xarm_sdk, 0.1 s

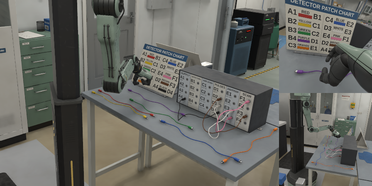R 425 484 83, -4 39 -92, 99 10 0, 13, tips 22 34 128, 23 79 130, 8 52 90, -13 48 80. Base. Camera -266 -1411 831, 32 87 -37, 95 -32 4
arm.set_servo_cartesian([425.3, 483.9, 82.6, 179.7, -23.1, 95.9])
arm.set_gripper_position(97)
arm.move_thumb(21.7, 33.6, 128.2)
arm.move_index(23.1, 79.2, 130.4)
arm.move_middle(7.7, 52.4, 89.6)
arm.move_ring(-13.4, 48.3, 79.7)
base.move(0.0, 0.0, 0.0)

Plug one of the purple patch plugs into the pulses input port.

arm.set_servo_cartesian([403.6, 528.8, 61.6, 180.1, -24.0, 103.2])
arm.move_index(22.9, 79.0, 130.3)
arm.move_middle(7.7, 52.5, 89.9)
arm.move_ring(-13.4, 48.4, 79.2)
